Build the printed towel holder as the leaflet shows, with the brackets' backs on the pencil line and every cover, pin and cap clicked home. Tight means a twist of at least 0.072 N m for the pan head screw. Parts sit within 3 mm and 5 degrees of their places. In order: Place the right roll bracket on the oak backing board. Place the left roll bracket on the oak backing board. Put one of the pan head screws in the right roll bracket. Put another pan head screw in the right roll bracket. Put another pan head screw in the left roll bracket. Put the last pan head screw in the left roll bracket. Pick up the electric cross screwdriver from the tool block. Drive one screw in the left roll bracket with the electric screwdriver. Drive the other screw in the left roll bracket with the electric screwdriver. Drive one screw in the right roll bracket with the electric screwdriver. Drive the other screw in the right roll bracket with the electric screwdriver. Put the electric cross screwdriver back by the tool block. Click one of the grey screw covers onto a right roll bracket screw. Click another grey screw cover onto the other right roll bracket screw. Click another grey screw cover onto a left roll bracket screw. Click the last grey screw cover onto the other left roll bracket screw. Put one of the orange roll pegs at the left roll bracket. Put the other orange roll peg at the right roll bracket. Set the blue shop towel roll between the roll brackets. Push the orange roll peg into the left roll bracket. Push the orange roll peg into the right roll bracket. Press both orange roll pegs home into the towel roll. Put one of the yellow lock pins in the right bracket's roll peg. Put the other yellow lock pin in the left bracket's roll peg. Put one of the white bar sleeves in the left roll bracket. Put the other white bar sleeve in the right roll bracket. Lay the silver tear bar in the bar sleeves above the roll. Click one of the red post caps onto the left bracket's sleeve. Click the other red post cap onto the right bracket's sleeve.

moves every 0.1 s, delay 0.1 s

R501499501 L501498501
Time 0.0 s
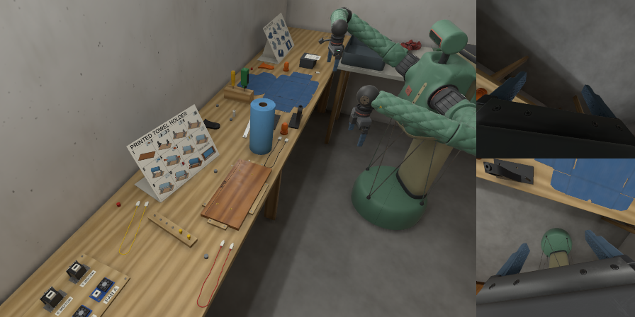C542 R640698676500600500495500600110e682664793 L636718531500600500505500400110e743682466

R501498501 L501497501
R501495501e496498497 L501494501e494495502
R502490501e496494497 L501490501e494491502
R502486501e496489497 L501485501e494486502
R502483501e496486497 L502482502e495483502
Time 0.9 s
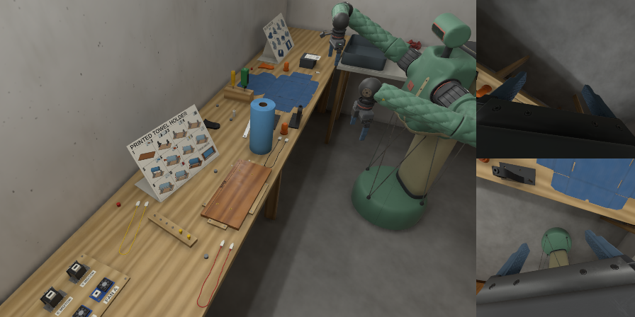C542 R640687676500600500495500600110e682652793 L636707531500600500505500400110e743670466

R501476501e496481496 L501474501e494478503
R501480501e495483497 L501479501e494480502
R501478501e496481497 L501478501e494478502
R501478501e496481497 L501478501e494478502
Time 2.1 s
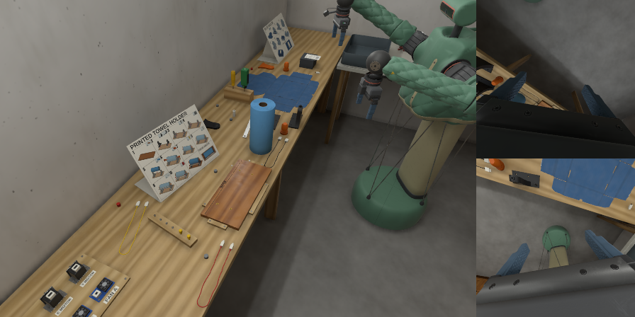C542 R640660676500600500495500600110e682626793 L636679531500600500505500400110e743644466

R501478502e496481497 L501477502e494478502
R502480502e496482497 L502479502e494478502
R502477501e496481496 L502476502e494477502
R502477501e495481496 L501477501e494478502
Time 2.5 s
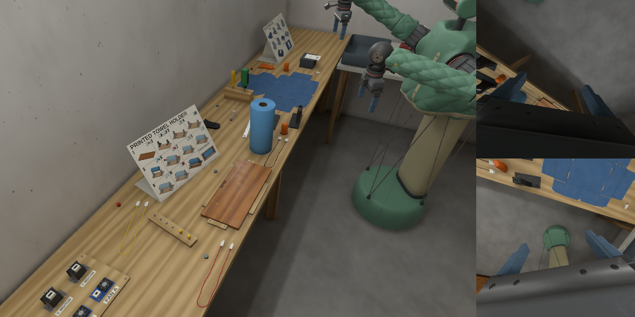C542 R640651676500600500495500600110e682617793 L636671531500600500505500400110e743635466

R501477501e495481496 L501477501e493477502
R501478502e496481497 L501477501e493477502
R501477502e496480496 L501475502e493476503
R502478502e496481496 L502477502e493478503
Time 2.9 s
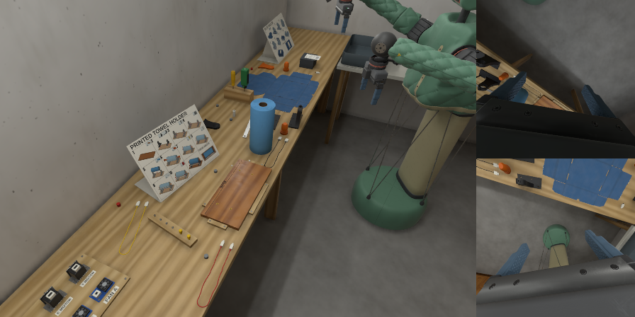C542 R639642676500600500495500600110e682608793 L636661531500600500505500400110e743626466

R502478501e495481496 L502477501e494478502
R502476501e495480496 L502476501e494476502
R501475501e495479496 L501475501e493475503
R501475501e496479496 L501475502e493475503
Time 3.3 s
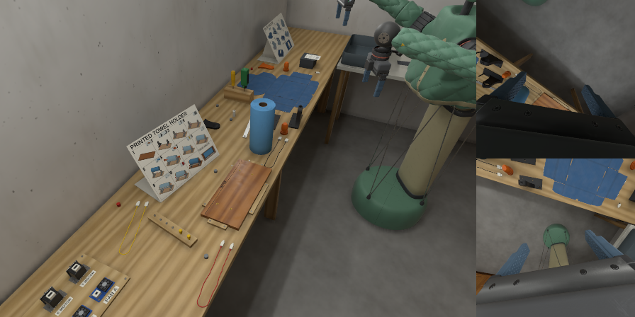C542 R640633676500600500495500600110e682598793 L636652531500600500505500400110e743616466

R501478502e496481496 L501477502e493477503
R502480502e495483496 L501479502e493479503
R502480502e495483497 L501480501e493479502
R501483501e495483497 L502482501e494478502
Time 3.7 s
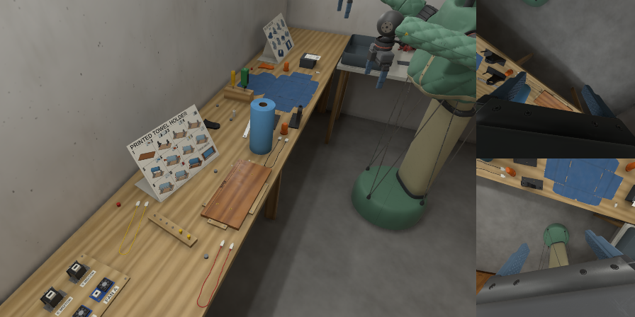C542 R640624676500600500495500600110e682590793 L636643531500600500505500400110e743608466

R501487501e495487497 L502486501e494483502
R502491501e495493496 L502490501e493489502
hold
R501497502 L501496502
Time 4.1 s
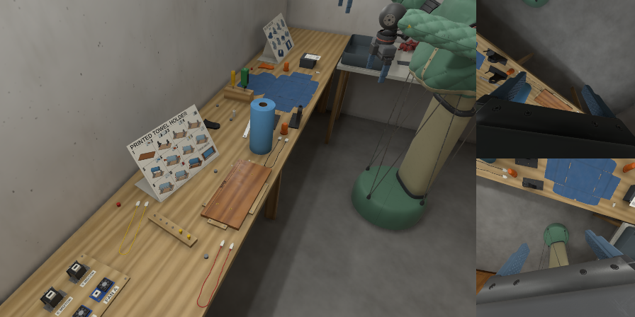C542 R640619676500600500495500600110e682585794 L636639531500600500505500400110e744603466

L501497502
hold
R502498501
hold
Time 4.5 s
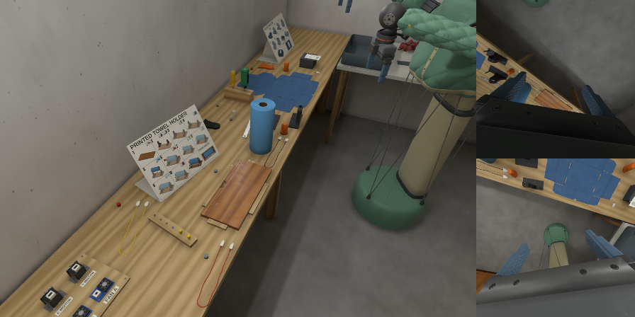C542 R639619676500600500495500600110e682585794 L636639531500600500505500400110e744603466

B501501499
B504504497
B507508494
B510512492
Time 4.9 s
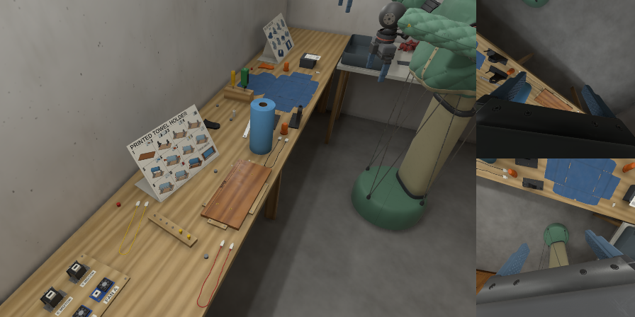C542 R639619676500600500495500600110e682585793 L635638531500600500505500400110e741603465

B513516489
B516520486
B519524484
B522526482
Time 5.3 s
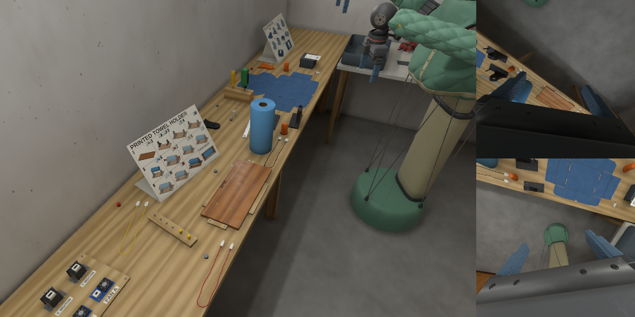C542 R634619674500600500499500600110e681585788 L625639529500600500501500400110e727603459

B525529480
B527532477
B529534476
B531536474
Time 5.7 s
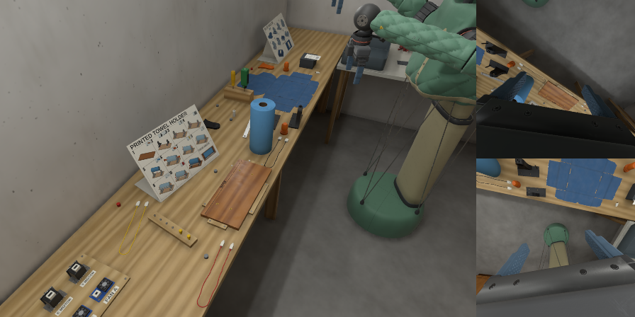C542 R626619671500600500505500600110e680585783 L607639527500600500495500400110e705603451

B534539472
B534540472
B536542471
B536542470
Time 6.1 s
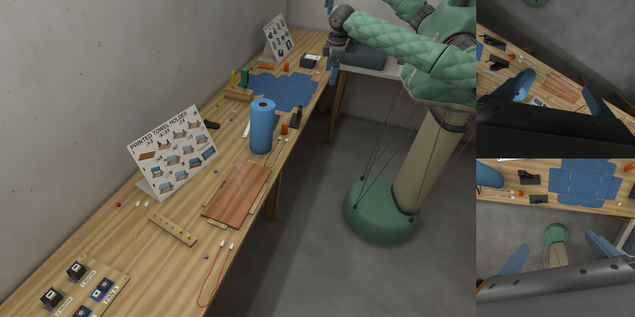C542 R614619668500600500513500599110e677585775 L584639526500600500487500401110e674603442

B537542470
B537543469
B538544469
B537543469
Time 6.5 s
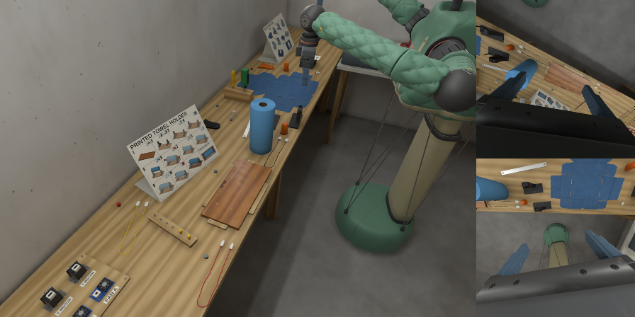C542 R602619666500600500522500598110e674585767 L559639527500600500478500402110e641603435

B536542471
B536542471
B534539472
B533538472
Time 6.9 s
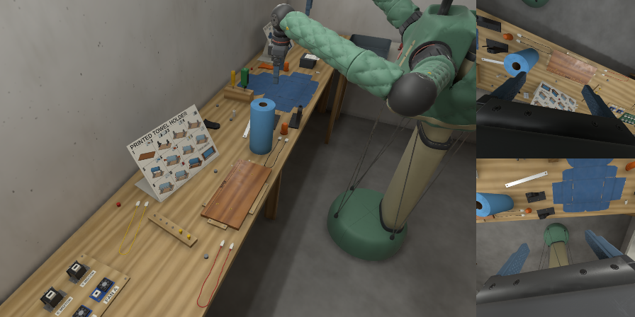C542 R589619665500600500530500595110e670585759 L535639530500600500470500405110e609603432

B530536475
B530535475
B527531478
B524528480
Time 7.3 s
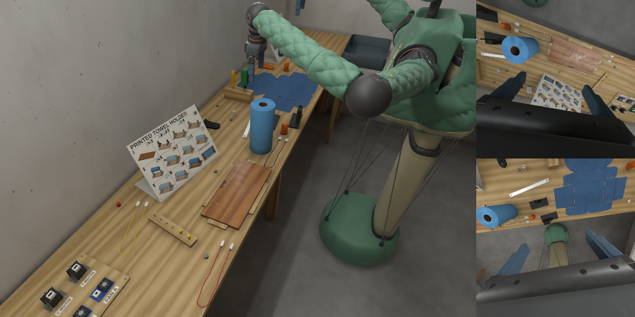C542 R578619665500600500537500593110e666585753 L514639535500600500463500407110e582603431

B521525482
B519523484
B516519487
B513515490
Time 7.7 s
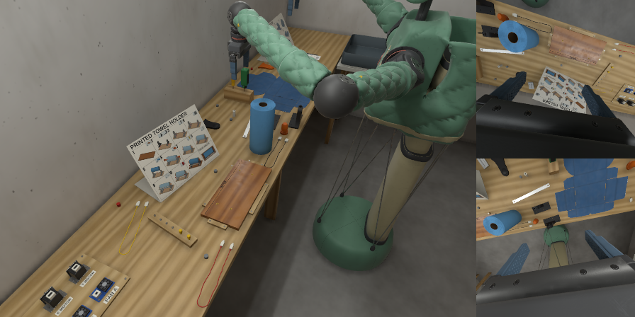C542 R571619665500600500542500591110e664585750 L500639538500600500458500409110e564603431

B510512492
B506508494
B503503497
hold
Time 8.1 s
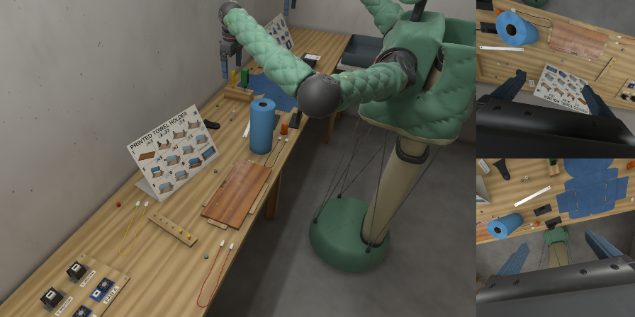C542 R568619665500600500544500590110e663585748 L494639540501600500456500410110e558603432

hold
hold
hold
hold
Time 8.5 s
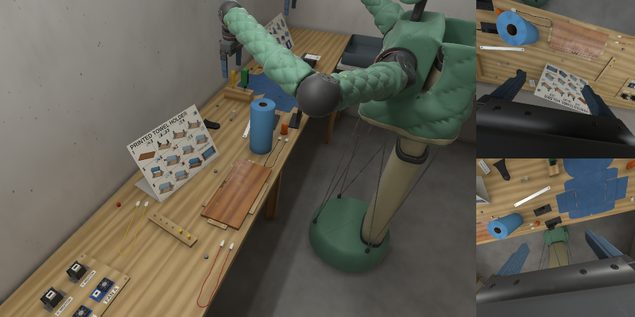C542 R568619666500600500544500590110e662585748 L495638541500600500456500410110e558603432

L506507509500504500500
R502499501 L513516520500508500500
L520524531500512500500
L523529537500515500460e482497522
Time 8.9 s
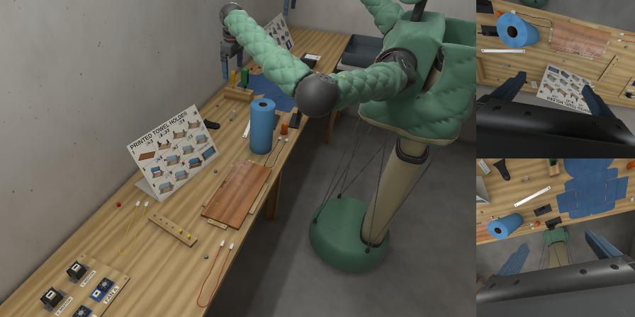C542 R568619666500600500544500590110e662585748 L497644545500600500450500413110e555603435

L525532540500517500460e481496524
L524532540500517500460e479497527
L523533538500516500463e478500528
L523533537500516500500e478500529
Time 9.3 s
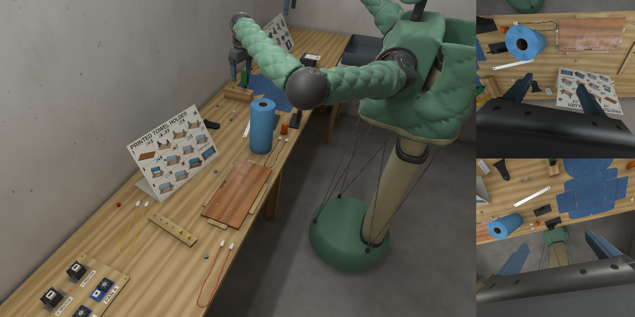C542 R568619666500600500544500590110e662585748 L507657562500600499431500428070e548602444

L523532537501516500500e477501534
L524532539501516500500e476502536
L524531539500515500500e476502537
L525532539500516500500e476503541
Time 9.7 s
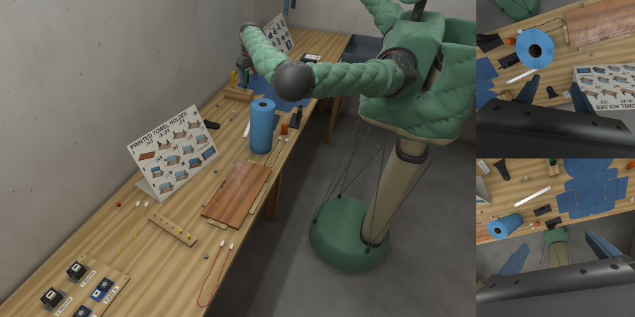C542 R568619666500600500544500590110e662585748 L516672577500600500416500446060e540602456

L524532539501516500500e476507544
L523532538501516500500e477509544
L523533538500516500500e477509546
L523533538500516501500e478512548
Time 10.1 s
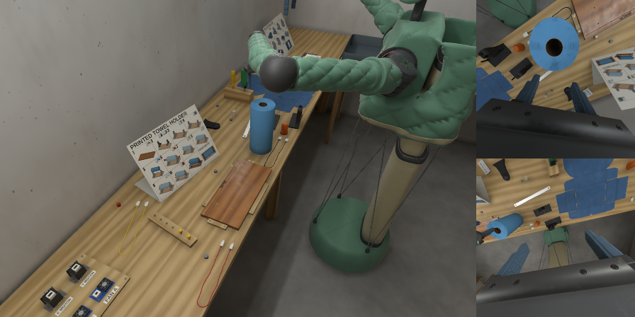C542 R568619666500600500544500590110e662585748 L525686594500600499406500467060e531604473

L523533538501516501500e480513549
L523533537501516500500e482515548
L523533537500516500500e483516550
L522533537500516500500e485517552
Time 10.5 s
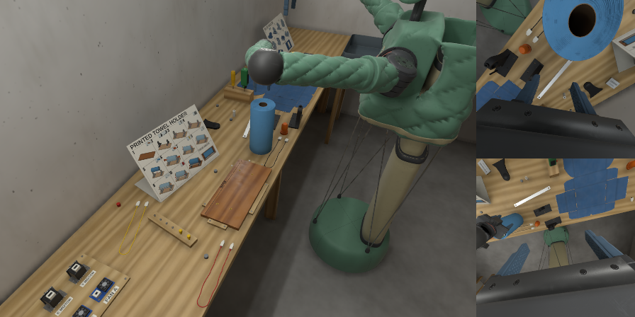C542 R568619666500600500544500590110e662585748 L534701610500600500401500490060e524609492

L523534537500516500500e486520551
L522534536501516500500e489522550
L521535534501516500500e491524548
L519533532501515500500e494523547
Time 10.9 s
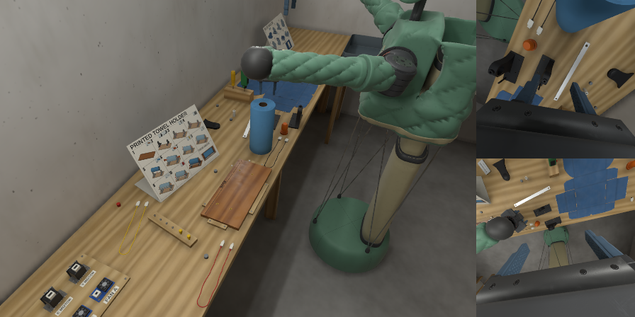C542 R568619666500600500544500590110e662585748 L543716625500600500401500513060e520616512

L516528526500512500500
L513523520500510500500
L510516513501507500500
L507510507501505500500
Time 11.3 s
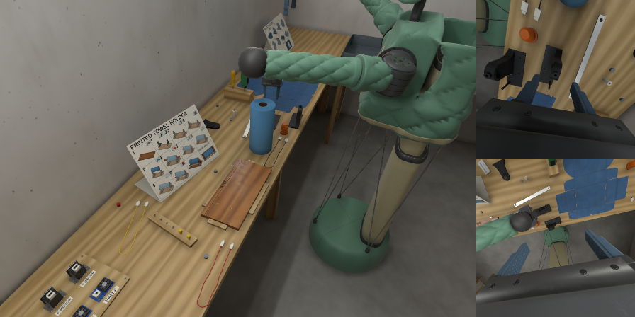C542 R568619667500600500544500590110e662585748 L550728636500600499405500530060e519623525

L503504503
hold
hold
hold
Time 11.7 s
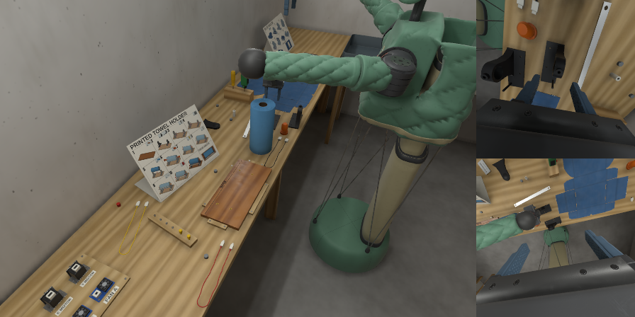C542 R568619666500600500544500590110e662585748 L551730638500600500406500533060e518624527

hold
hold
L501498498
L501497497
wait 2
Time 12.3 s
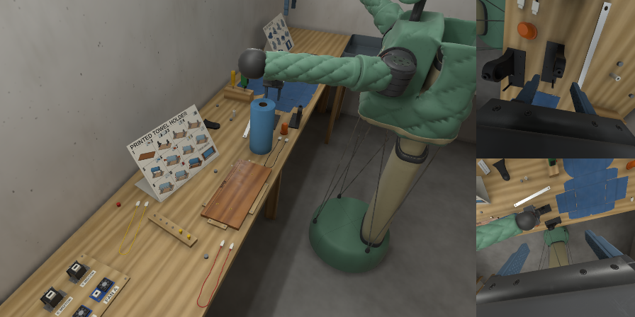C542 R568619667500600500544500590110e662585748 L551729638500600500406500533060e519624526

hold
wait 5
L498510497
L495521495e499516504
L495530495500499500500e499521506
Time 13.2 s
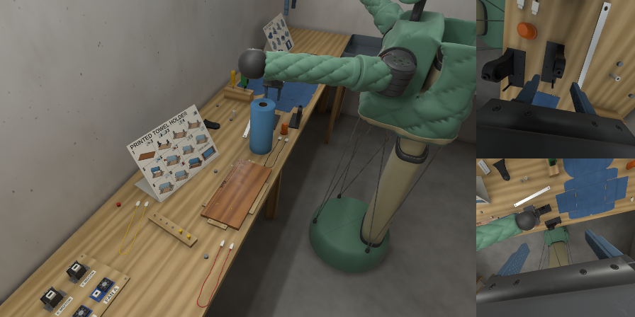C542 R568619667500600500544500590110e662585748 L550733637500600500406500533060e518626526

L496531496e499523506
L498533497e499523507
L499531498501500501500
L501530498
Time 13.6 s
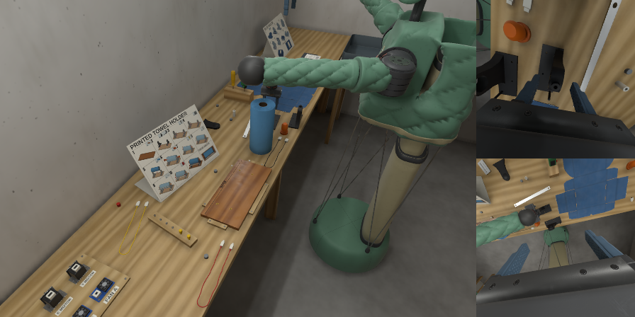C542 R568619667500600500544500590110e662585748 L548746636500600500405500532060e518634528

L501526498
L501519499
L501513499
L500505499
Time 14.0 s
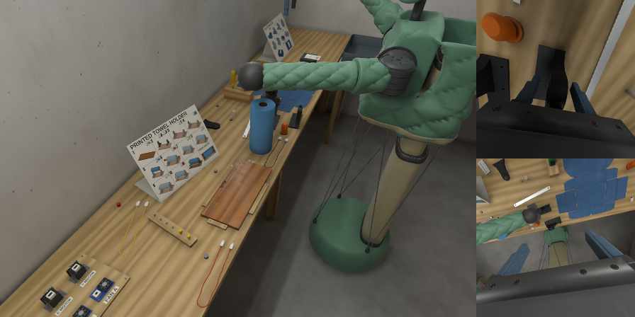C542 R568619667500600500544500590110e662585748 L548757636500600500405500532060e518640530

hold
hold
hold
L501499499500500500460
L501499499500500500460
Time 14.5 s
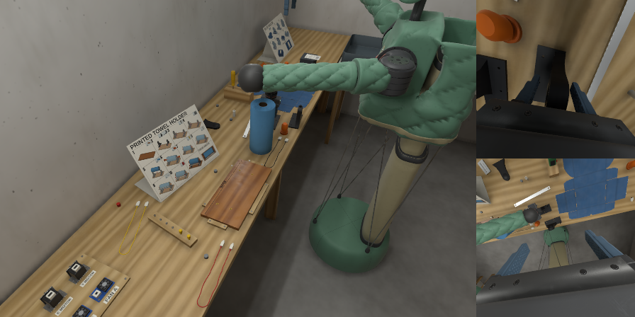C542 R568619667500600500544500590110e662585748 L548758636500600500405500532052e518641530

L501499499500500500460
L500499499500500500470
hold
hold
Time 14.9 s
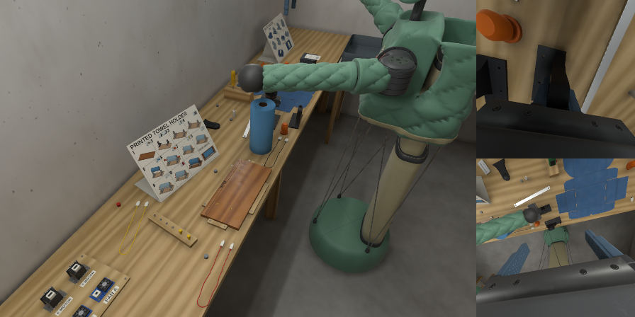C542 R568619667500600500544500590110e662585748 L548758636500600500405500532024e518641530

L501499498
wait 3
L501486499e500494502
L502473498500501500500e499484499
Re493505499 L504459495500505500500e500477493
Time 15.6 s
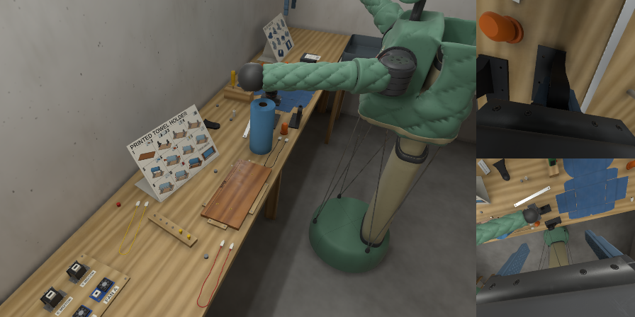C542 R568619667500600500544500590110e662585748 L548753636500600500405500533024e518637529

L507452490500509500500e500474487
L508446487500512500500e501470484
L509443484500514500500e502470480
L508443482500514500500e503470477
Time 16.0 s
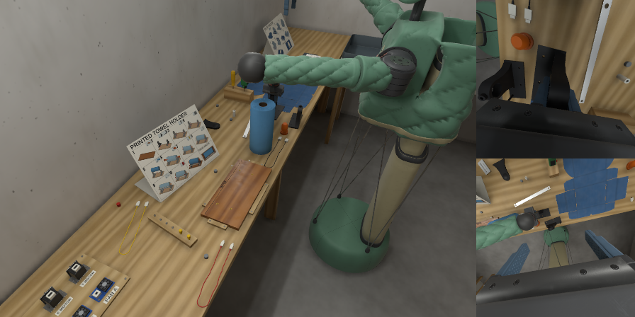C542 R568619666500600500544500590110e662585748 L551732631499600500412499548024e518623522

L507444480500514500500e505471477
L505444478500514500500e506471473
L505445476500514500500e507474469
L503446473500513499500e509476467
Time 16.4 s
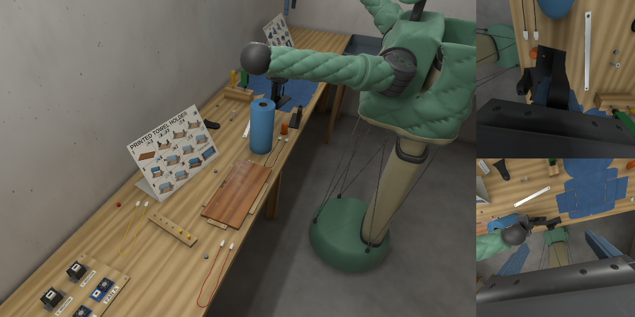C542 R568619667500600500544500590110e662585748 L554709623499600501423499564024e521610509

L501447469500514499500e511479463
L499449466500514500500e512482458
L498453463500514500500e513487455
L495454459500514500500e516489452
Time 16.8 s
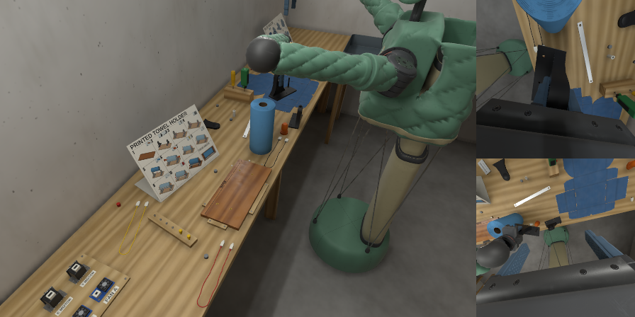C542 R568619666500600500544500590110e662585748 L553688609499600501438499578024e527600490

L493460457499514500500e516496450
L489465453499514500500e519501446
L487472450500514500500e522506444
L484480446500513500500e524513442
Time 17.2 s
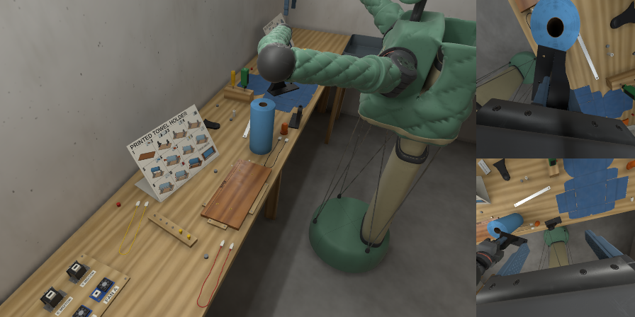C542 R568619666500600500544500590110e662585748 L549674590499600501455499589024e536599466

L482490446499513500500e523520445
L479501447499514500500e524524449
L478511449500514500500e525527453
L477522452500514500500e524529458
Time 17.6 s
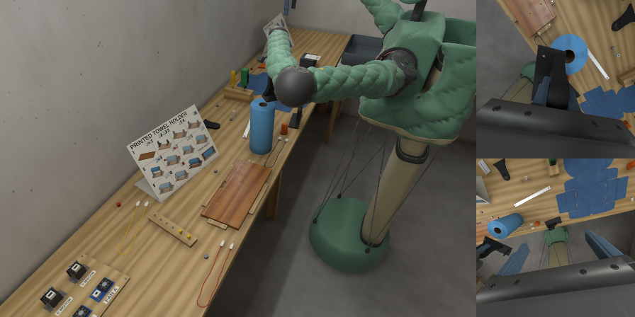C542 R568619666500600500544500590110e662585748 L540674568500600501474499597024e547608442

L478530457499514500500e520529466
L480538462499514500500e516529475
L481542468500514500500e513524482
L483547475500514500500e508520488
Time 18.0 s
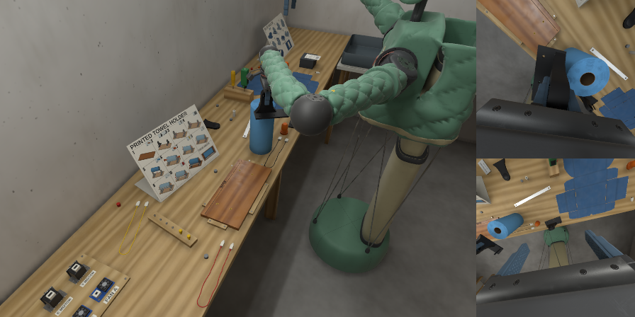C542 R568619666500600500544500590110e662585748 L531689552500600501494499600024e556620429

L485550480500513501500e503518495
L487552484499513501500e498516500
L488554488500514500500e494515505
L490554493500514500500e490513508
